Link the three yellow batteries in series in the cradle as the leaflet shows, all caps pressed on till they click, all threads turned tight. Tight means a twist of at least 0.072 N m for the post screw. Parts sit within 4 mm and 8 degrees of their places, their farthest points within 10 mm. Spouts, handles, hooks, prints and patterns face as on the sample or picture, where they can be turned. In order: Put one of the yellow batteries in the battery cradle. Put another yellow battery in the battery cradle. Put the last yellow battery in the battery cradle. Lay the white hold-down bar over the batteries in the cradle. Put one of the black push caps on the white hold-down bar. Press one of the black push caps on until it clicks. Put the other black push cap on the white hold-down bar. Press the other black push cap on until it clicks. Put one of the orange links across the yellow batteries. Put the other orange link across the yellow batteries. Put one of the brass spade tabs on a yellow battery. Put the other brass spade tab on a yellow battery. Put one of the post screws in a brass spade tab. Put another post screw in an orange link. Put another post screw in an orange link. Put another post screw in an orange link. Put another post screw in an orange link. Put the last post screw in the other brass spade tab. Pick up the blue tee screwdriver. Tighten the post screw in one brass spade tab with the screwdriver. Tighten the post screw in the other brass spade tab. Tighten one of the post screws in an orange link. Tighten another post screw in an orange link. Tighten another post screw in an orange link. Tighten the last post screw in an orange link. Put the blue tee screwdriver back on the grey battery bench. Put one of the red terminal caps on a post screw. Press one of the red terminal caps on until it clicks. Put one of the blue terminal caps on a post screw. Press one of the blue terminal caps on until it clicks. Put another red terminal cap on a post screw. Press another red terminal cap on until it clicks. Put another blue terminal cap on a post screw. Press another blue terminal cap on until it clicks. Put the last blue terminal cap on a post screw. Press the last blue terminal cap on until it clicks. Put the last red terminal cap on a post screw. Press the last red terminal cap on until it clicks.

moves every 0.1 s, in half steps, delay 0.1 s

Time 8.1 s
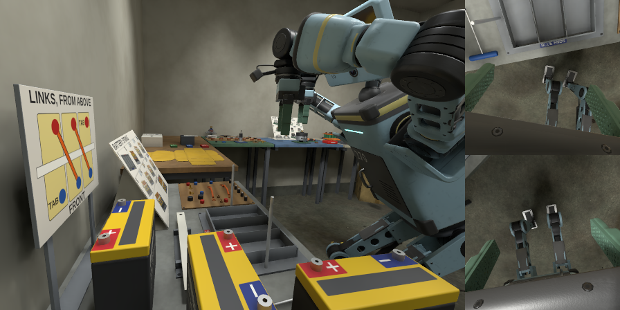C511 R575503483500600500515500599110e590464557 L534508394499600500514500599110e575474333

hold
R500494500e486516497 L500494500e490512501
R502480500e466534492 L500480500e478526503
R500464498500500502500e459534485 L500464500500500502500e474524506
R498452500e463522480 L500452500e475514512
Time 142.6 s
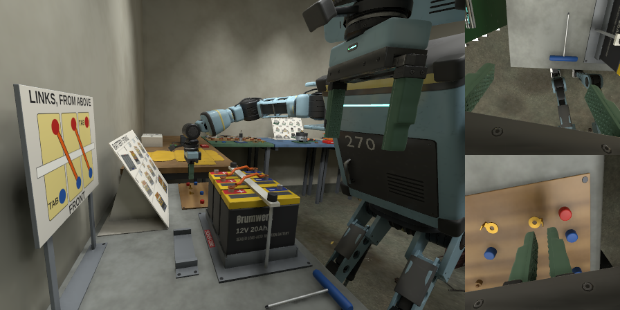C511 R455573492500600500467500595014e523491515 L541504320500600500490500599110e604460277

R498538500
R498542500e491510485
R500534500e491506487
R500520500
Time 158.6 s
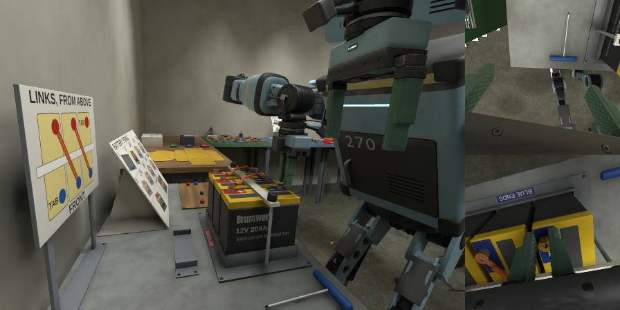C511 R537541388498600501526502404016e503476455 L541504320500600500490500599110e604461277

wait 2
R500488500
R498474504500502500500
R495464514500512500500
R490462529500526500497
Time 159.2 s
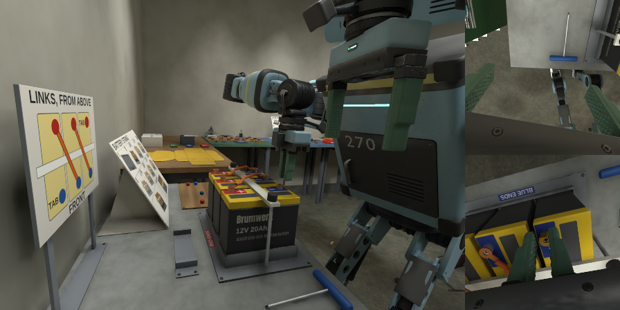C511 R536536389498600501523502403016e503474457 L541504320500600500490500599110e604461277

R483472545500542500500e502478556
R480486561500556500500e505484571
R477494569500562500500e507496581
R477498571500566500500e513502583
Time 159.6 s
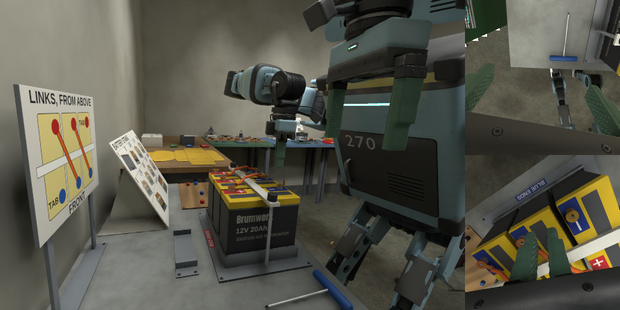C511 R532531402498600501484501401013e504471472 L541504320500600500490500599110e604460277

R475500573500568500500e516506587
R475500573500566500500e522506588
R475500575500568498500e528504586 Le500496502
R475502573502568498500
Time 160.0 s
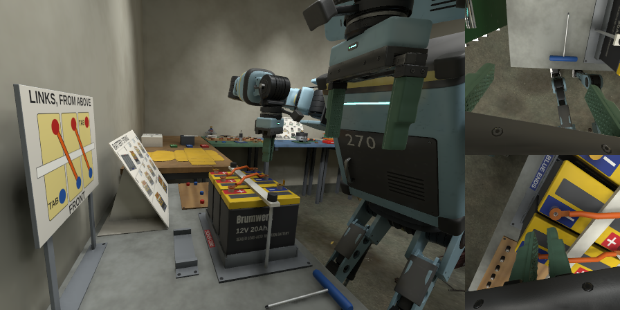C511 R527532418499600501437500422013e509472492 L541504320500600500490500599110e604460277

R475500573502566500500
R475498573500566500500
R475500573500568500500
R475500573500568500500
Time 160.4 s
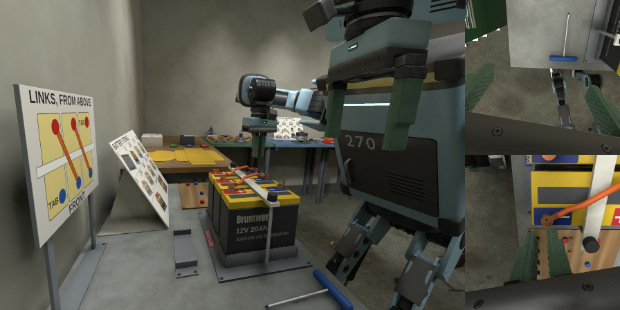C511 R521532434500600501407501463013e519476510 L541504320500600500490500599110e604460277

R477502571500566500500
R478506567502566500500
R484520557502566500500
R489534547502568502500
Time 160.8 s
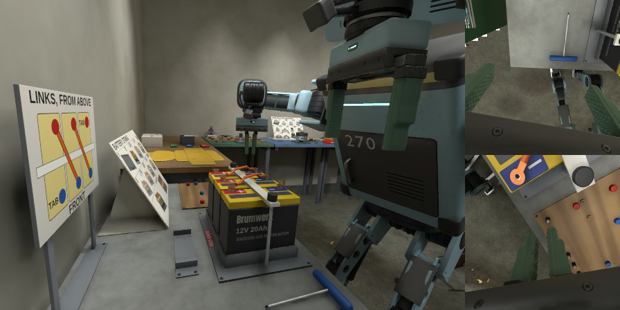C511 R517534448501600501401501514013e530480523 L541504320500600500490500599110e604460277

R496552536500566502500
R502564526500566502500
R507570520500568500500
R505572518500568500500
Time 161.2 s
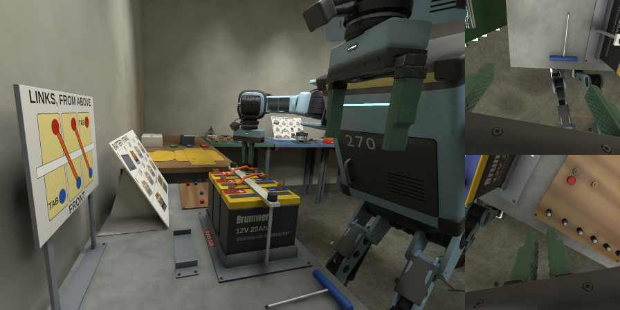C511 R517547454501600500421500561013e536485528 L541504320500600500490500599110e604460277

R505572520500566500500
R507570520500566502500
R505568518500562502500
R505560516500554500500
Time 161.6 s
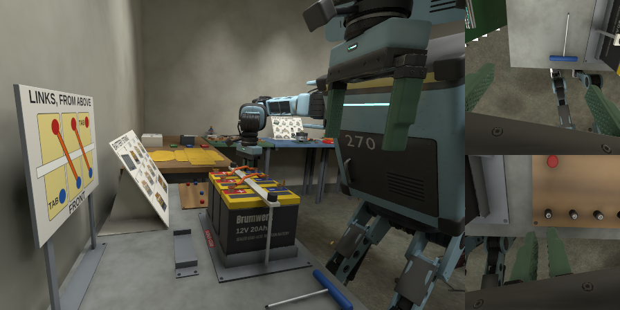C511 R518563459500600500459500591013e538488530 L541504320500600500490500599110e604460277

R503542512500540500500
R502526506500526500500
R500512502
R500502500500504502500
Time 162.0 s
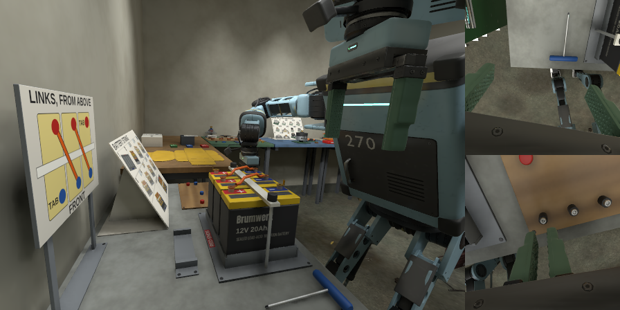C511 R518569461501600500479500598013e539489530 L541504320500600500490500599110e604460277

R500500500
hold
hold
R500506500
R502516502
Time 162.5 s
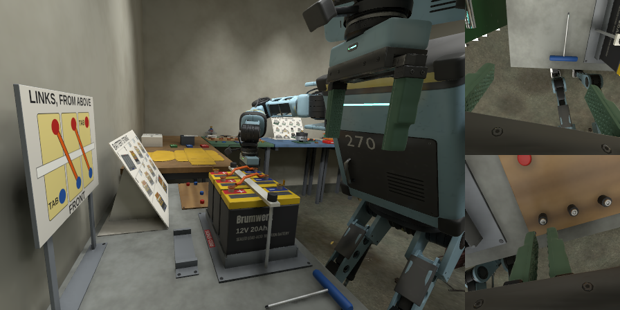C511 R518570461500600500480500598013e539489530 L541504320500600500490500599110e604460277

R502528502
R502536502
R502536500
R502532500
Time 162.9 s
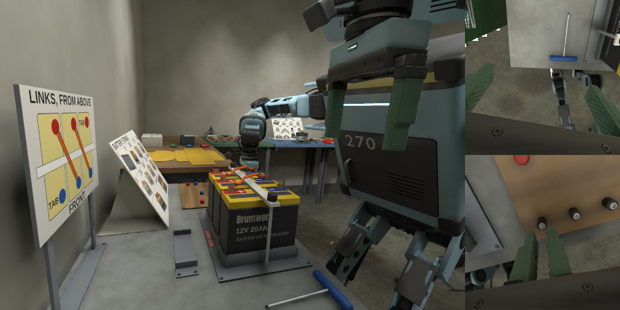C511 R518576461500600501480499598013e537491529 L541504320500600500490500599110e604460277

R500522500498500500500
R500512500
hold
hold
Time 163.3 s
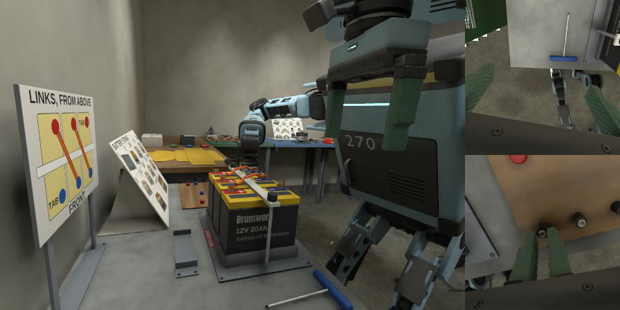C511 R518580461500600500480500598013e536491528 L541504320500600500490500599110e604460277

hold
R500500500500500500487
hold
hold
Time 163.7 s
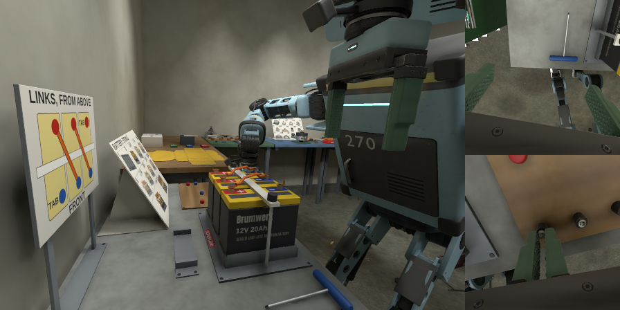C511 R518580461500600500480500598008e536491528 L541504320500600500490500599110e604460277

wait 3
R500488500
R498474498
R494452494500498500500
R491432487
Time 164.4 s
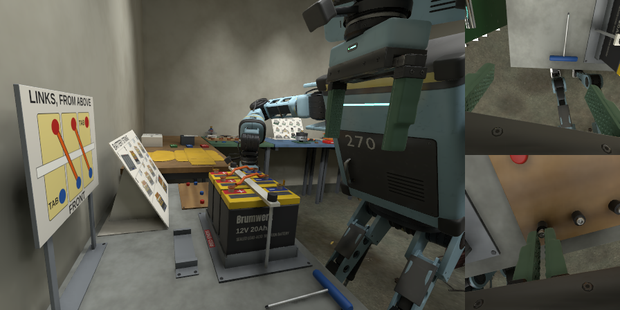C511 R518576461500600500480500598008e538490529 L541504320500600500490500599110e604460277

R485416481
R481408477502498500500
R480406473
R480406471500496498500
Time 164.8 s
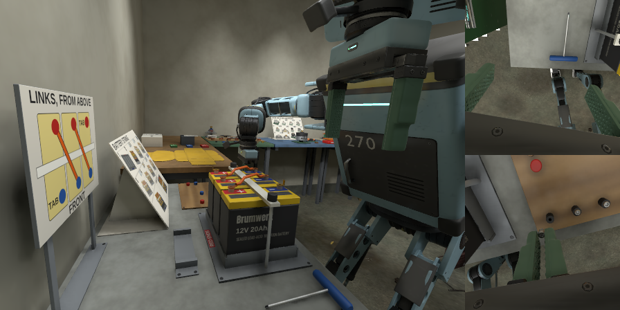C511 R515557456500600500479500598008e536487528 L541504320500600500490500599110e604460277

R480408471
R478414468500498500500e468474476
R471428458500498500500
R463444447500498500500
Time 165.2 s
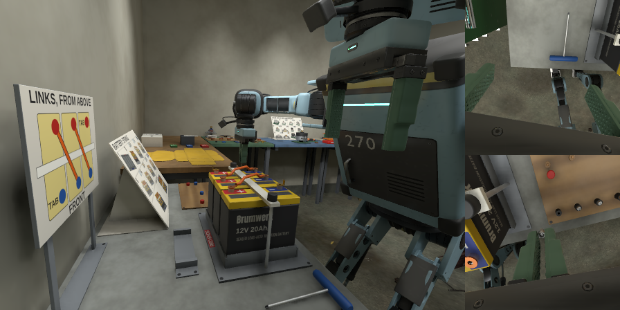C511 R510538449500600500476500597008e529482522 L541504320500600500490500599110e604460277

R454468435500498500500
R447484424500496500500
R445494418
R445500418500498502500e449488422
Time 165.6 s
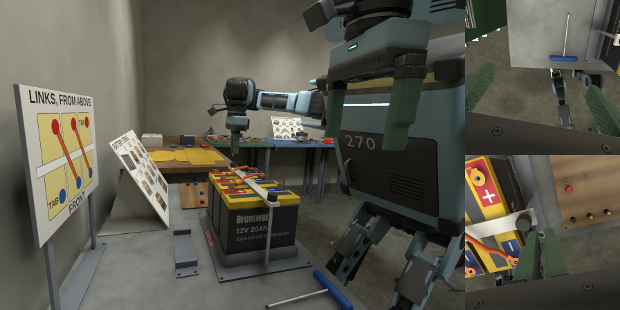C511 R500531434501600500474500597008e516479507 L541504320500600500490500599110e604460277

R452504431500498502500e461488429
R461508445
R476512466
R487510483
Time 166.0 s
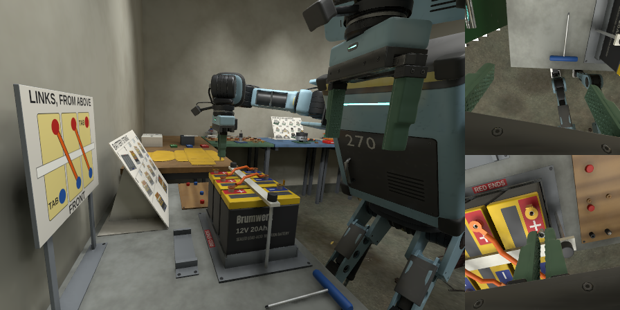C511 R491532420501600501473500596008e510478494 L541504320500600500490500599110e604460277

R494506494
R498502498500498500500
hold
hold
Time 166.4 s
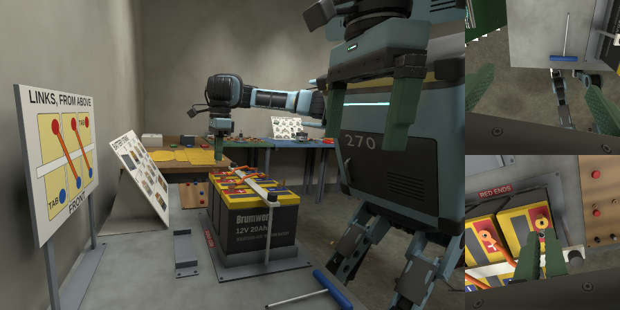C511 R490533419500600500472500596008e509479493 L541504320500600500490500599110e604460277

R500504502
R500510502
R500518500
R500520500
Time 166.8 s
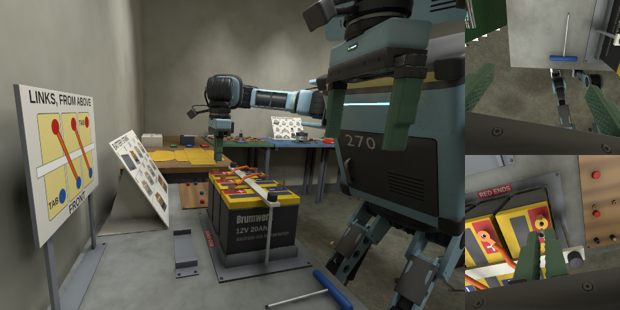C511 R489534419500600500472500596008e509480493 L541504320500600500490500599110e604460277

R500518500
R500512500
R500506500
hold
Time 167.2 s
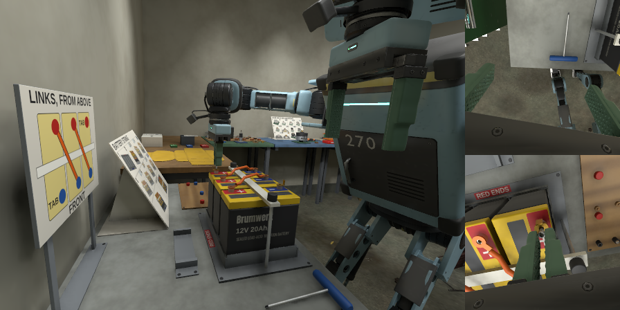C511 R489538419500600500472500596008e509481493 L541504320500600500490500599110e604460277

hold
R500502500
R500506498
R500512498
R500514500
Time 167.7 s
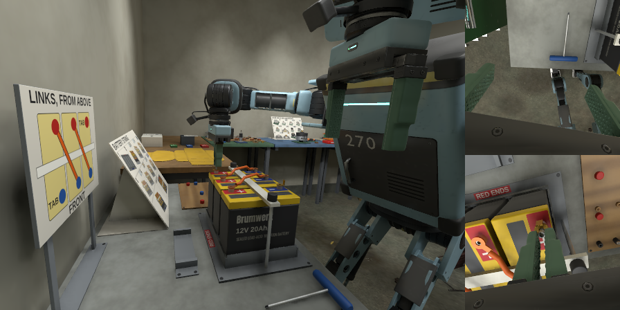C511 R489539419500600500472500596008e509481493 L541504320500600500490500599110e604460277

hold
R500504500
hold
hold
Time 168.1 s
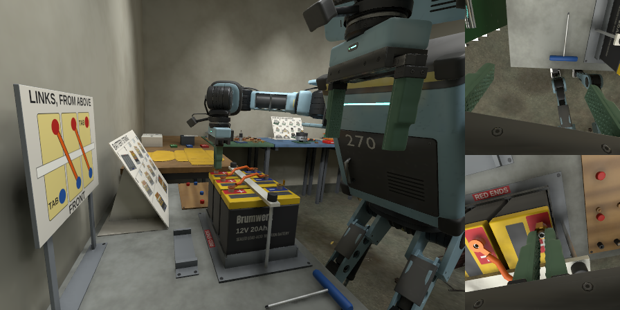C511 R489540419500600500472500596008e509482493 L541504320500600500490500599110e604460277

R500500500
hold
hold
hold
R500500500500500500510
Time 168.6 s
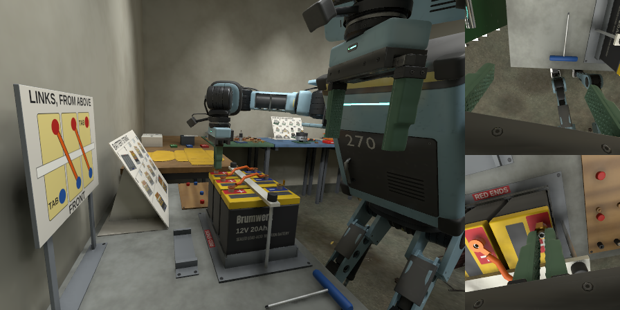C511 R489540419500600500472500596008e509482493 L541504320500600500490500599110e604460277

R500500500500500500505
hold
hold
hold
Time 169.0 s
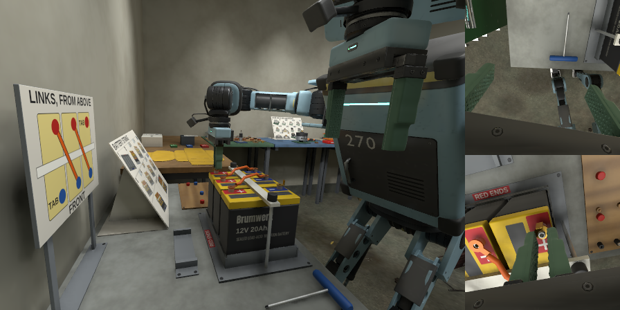C511 R489540419500600500472500596013e509482493 L541504320500600500490500599110e604460277

hold
R500490500
R502478504
R511466521
R517462539
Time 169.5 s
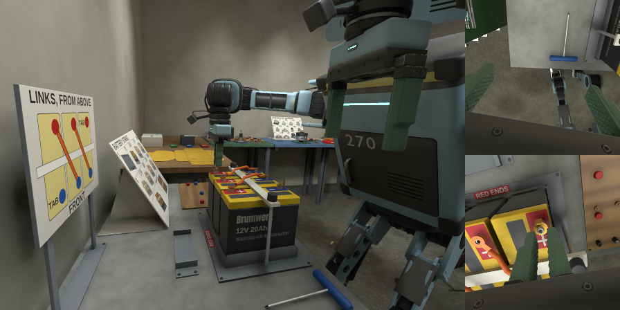C511 R490536421500600500472500596013e510480495 L541504320500600500490500599110e604460277

R528470562500498500500
R539486581500496500500
R542500591500496500500
R542512591500496500500
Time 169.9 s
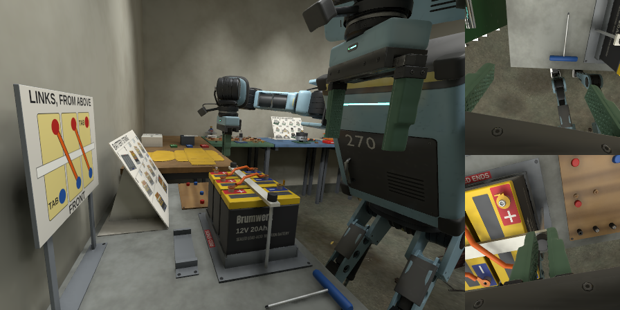C511 R498532437500600500470500595013e519481511 L541504320500600500490500599110e604460277

R539532585500496498500
R533552572500496498500
R532572566502496500500
R528582560500496500500
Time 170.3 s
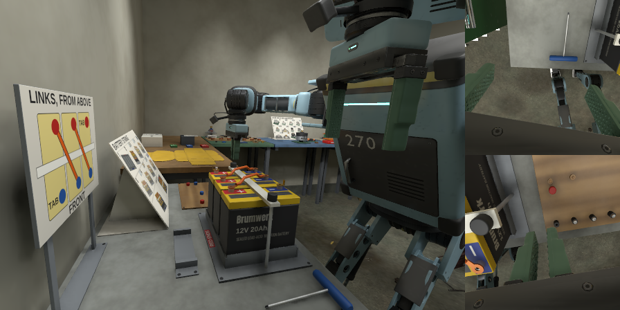C511 R506543454500600500467500595013e533485526 L541504320500600500490500599110e604460277

R528586558500496500500
R528586558500494500500
R525580552
R521572545500496500500
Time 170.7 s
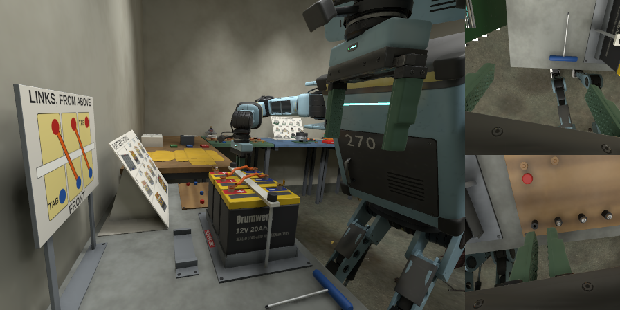C511 R511562466500600500464500593013e544487533 L541504320500600500490500599110e604460277

R516552535
R511532523
R505514510
hold
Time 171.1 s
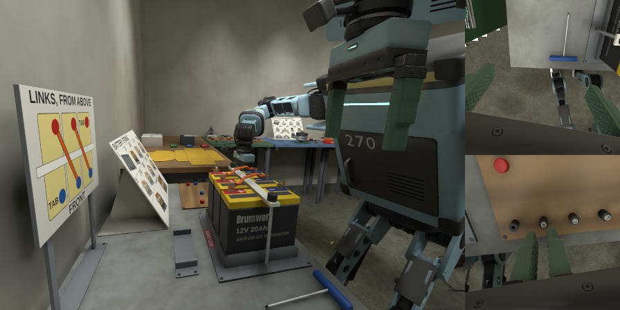C511 R514570472500600500463500593013e547487535 L541504320500600500490500599110e604460277

hold
R498512498
R498526498
R500538500
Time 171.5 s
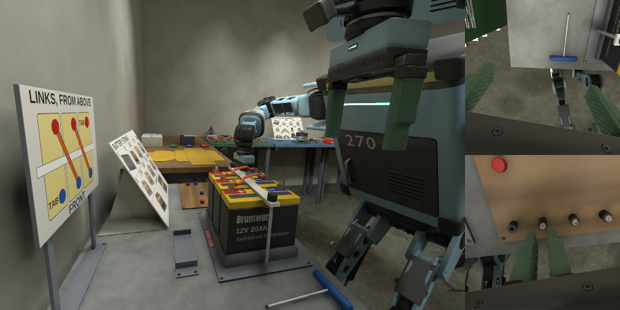C511 R514573472500600500463500593013e546488535 L541504320500600500490500599110e604460277

R500544498
R500536498
R502520500
R500508500
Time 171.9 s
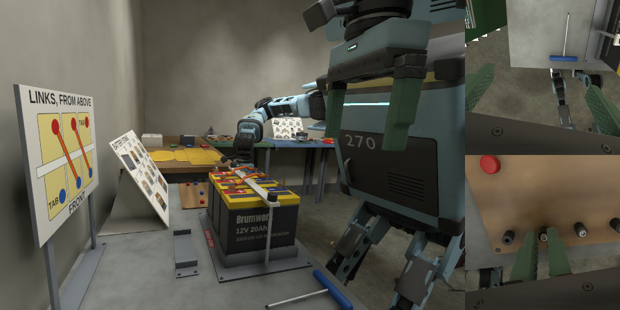C511 R514580471500600500463500593013e543489533 L541504320500600500490500599110e604460277

hold
hold
hold
R500500500500500500487
hold
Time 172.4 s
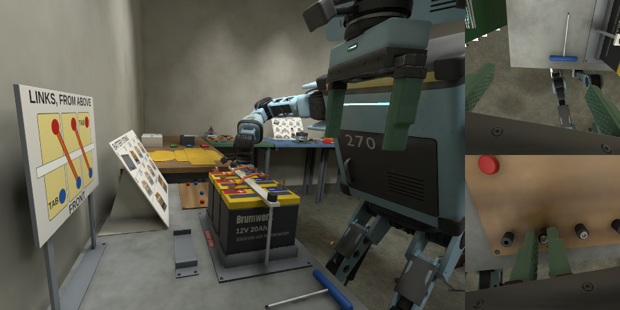C511 R514580471500600500463500593012e543489533 L541504320500600500490500599110e604460277

R500500500
hold
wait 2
R500486498
R498470496
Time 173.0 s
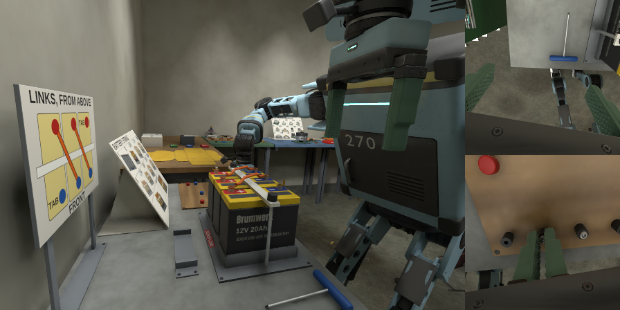C511 R514580471500600500463500593008e543489533 L541504320500600500490500599110e604460277

R495448484
R492428473
R489414461500498500500
R487408453
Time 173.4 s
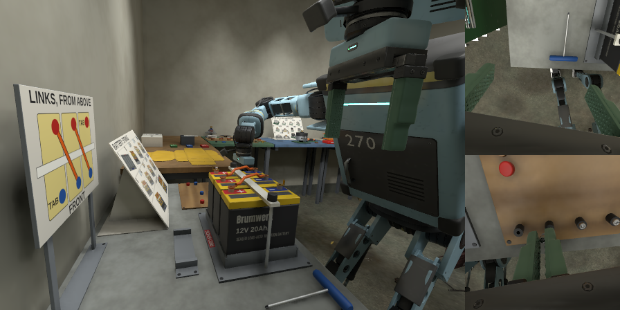C511 R512567467500600500463500593008e543487533 L541504320500600500490500599110e604460277

R485408449
R483408447e454486471
R484408445e448478463
R482412443500498500500
